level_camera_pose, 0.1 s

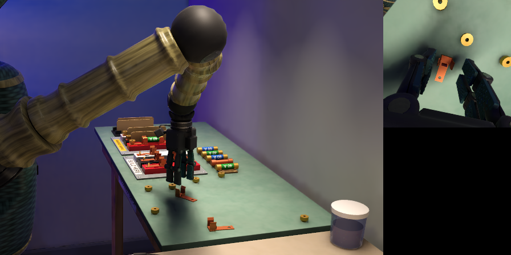R -15 556 1513, 1 100 0, 62 0 78, 47. Base. Camera 621, 1 26 97, 100 -3 0
R496639628501600500562500578047 B500500500

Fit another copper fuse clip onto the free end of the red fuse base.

R496641628500600500564500577047
